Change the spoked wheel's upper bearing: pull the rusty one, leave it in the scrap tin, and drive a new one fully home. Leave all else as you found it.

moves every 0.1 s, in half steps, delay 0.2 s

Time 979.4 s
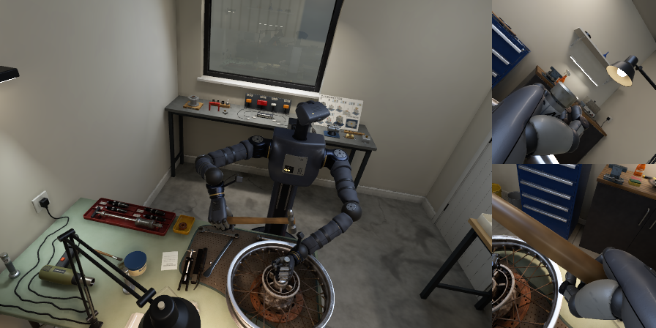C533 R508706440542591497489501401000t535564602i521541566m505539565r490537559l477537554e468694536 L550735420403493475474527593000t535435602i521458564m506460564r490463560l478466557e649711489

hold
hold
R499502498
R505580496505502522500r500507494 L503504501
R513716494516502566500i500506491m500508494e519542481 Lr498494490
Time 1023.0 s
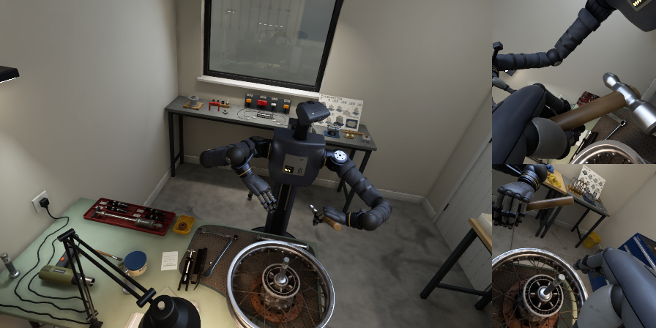C533 R538684457516599500576487437096t515488623i521603625m504606625r487607622l472604602e475682528 L607716471444582510569553451000t515449620i522446625m504457621r487453621l474453608e694715506

R527546485526580502500 L581508477499472490500
R527544485517582501500e514482491 L581506477499474492500l500501500
R526542483507584496500 L572506481501476491500
R526540483499586492500 L562504484501478491500
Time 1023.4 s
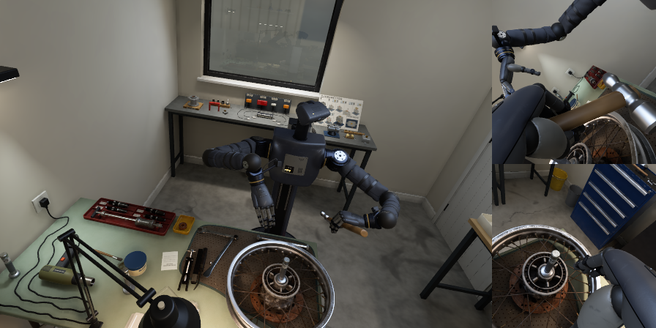C533 R544694453518597514527509404096t515488623i521603625m504606625r487607622l472604602e479678525 L625718465449586497581547466000t515449620i522446625m504457621r487453621l473454608e707712517

R524538484491584486500 L544502487500484494500
R524536484483582480500 L527500493501490496500
R524536484475578475500 L514498497
R524532484467572471500e515522482 Li497532480e505488503
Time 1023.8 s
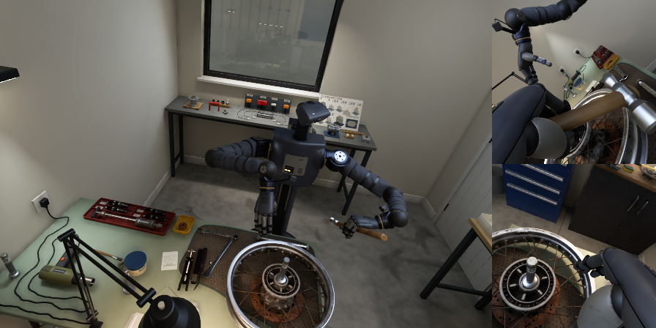C533 R550703449530595496465507407096t515488623i521603625m504606625r487607622l472604602e482676523 L637720462454588490588543478000t515449620i522446625m504457621r487453621l473454608e714709524

R522526489465562470500e519528481 L500498500l500501499
R520520491467550469500e516530484 L498496501500500500500
R515516493473536475500
R509510495482522485500
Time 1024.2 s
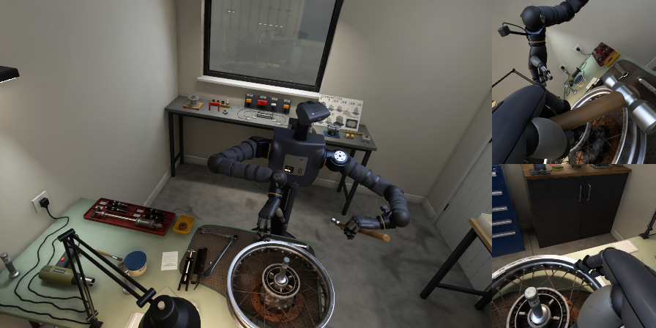C533 R556709444538582457424500435096t515488623i521603625m504606625r487607622l472604602e485681519 L638720461455589489588542479000t515449620i522447625m504457621r487453621l474454608e715707525

R504504499491510492500
L501498502
Lt509472482
hold
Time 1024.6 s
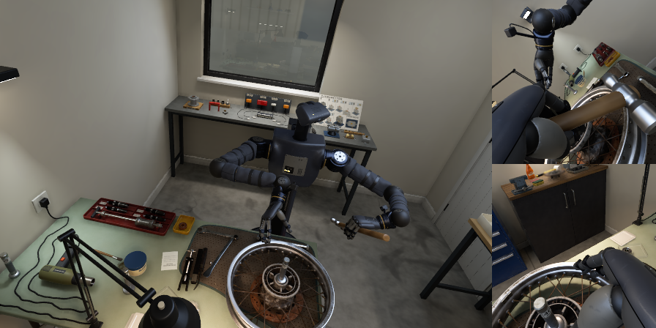C533 R557711442538572442416502446096t515488623i521603625m504606625r487607622l472604602e488686517 L638720461455589489588542479000t515449620i522447625m504457621r487453621l474454607e715707525

R500498500
hold
L499496503
R500500500 L499494503
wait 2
R498500501
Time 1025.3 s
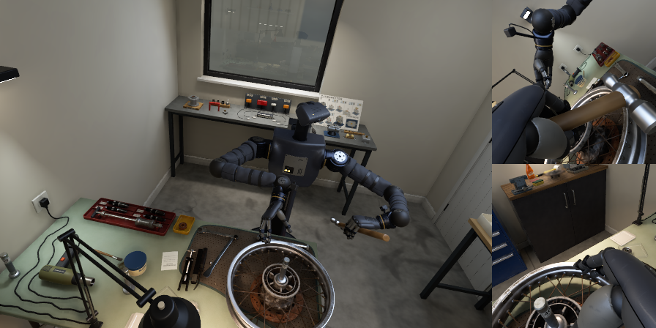C533 R558711442538572442416502446096t515488623i521603625m504606625r487607622l472604602e488686517 L638720461455589489588542479000t515449620i522446625m504457621r487453621l474454607e715707525

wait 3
Rr500498500
Ri501503499r500480501l501492504
Ri502503499m501500500r501448487l503464506
Ri503503499m502500500r502437458l507439487
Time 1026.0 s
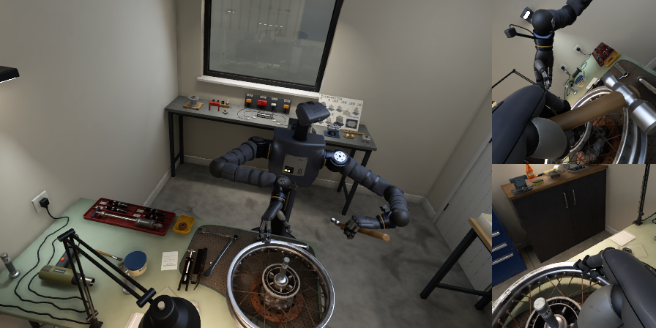C533 R557711442538572442416502446096t515488623i521603625m504606625r488605622l472604602e488686517 L638720461455589489588542479000t515449620i522446625m504457621r487453621l474454607e715707525

Ri502503499r502457447l506445461
Rr502484460l506471455 Lt508473482i497531480
Rr501498485 Li498531481
Rr500500498 Lt508474481i498530481
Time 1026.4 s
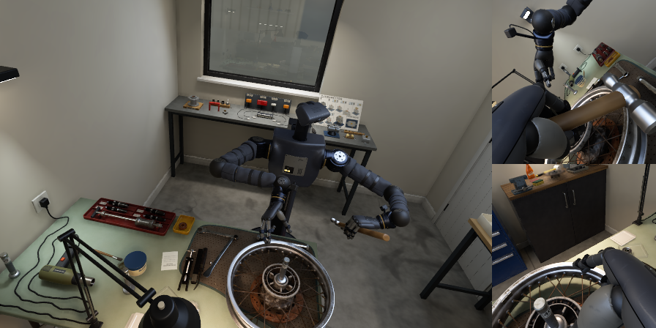C533 R557711442538572442416502446096t515488623i524604625m506606625r489540577l479539581e488686517 L638720461455589489588542479000t515449620i522446625m504457621r487453621l474454607e715707525

Rr500500498 Li499529482l499501500
Rr500500498l500500498 Lt508474482i499530482
Rr500500498 Lt508474483
Rr500500498l500500498
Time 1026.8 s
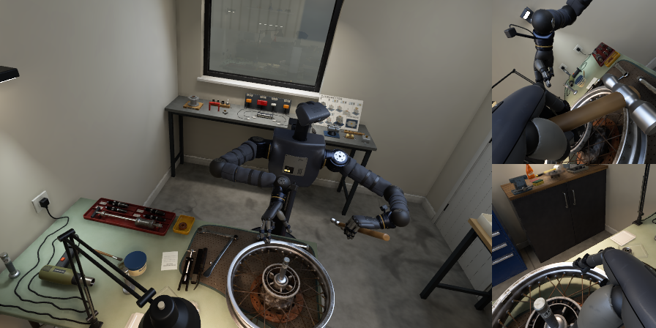C533 R557711442538572442416502446096t515488623i524604625m506606625r490540569l479538563e488686517 L638720461455589489588542479000t514449619i521447624m504457621r487453621l473454607e715707525

Li499530481
hold
Rl500501499 Lt509473483
Lt509473484i498531481
hold
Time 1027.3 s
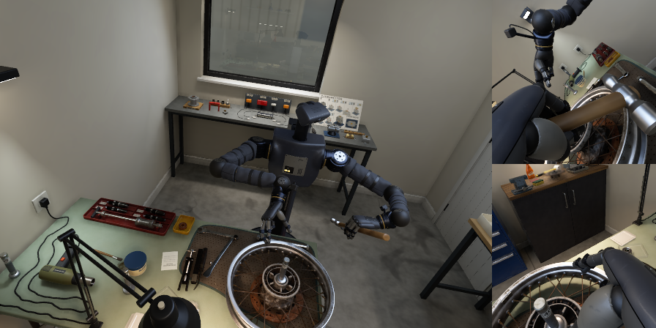C533 R557711442538572442416502446096t515488623i524604625m506606625r490540566l479538561e488686517 L638720461455589489588542479000t514449619i521447624m504457621r487453621l473454608e715707525

hold
Lt509472483
hold
hold
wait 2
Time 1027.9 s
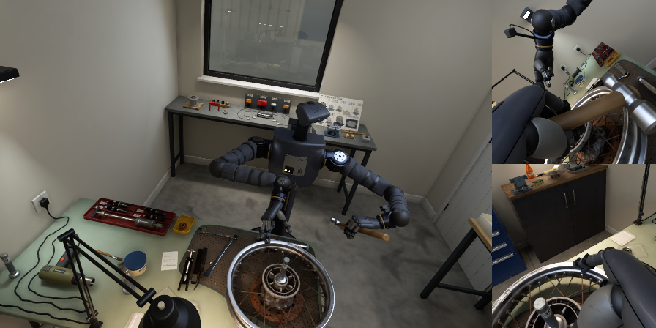C533 R557711442538572442416502446096t515488623i524604625m506606625r490540566l478539560e488686517 L638720461455589489588542479000t514449620i521447624m504457621r487453621l473454608e715707525

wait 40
R502502499t500511501i500494500m500494500
R503506497t500517501i500488500m500488500
R504510492t500516501i500488500m500488500
R505516490497502499500t500513500i500488500m500488500
R508520487t500513500i500487500m500488500
R510524484t500507500i500487500m500488500
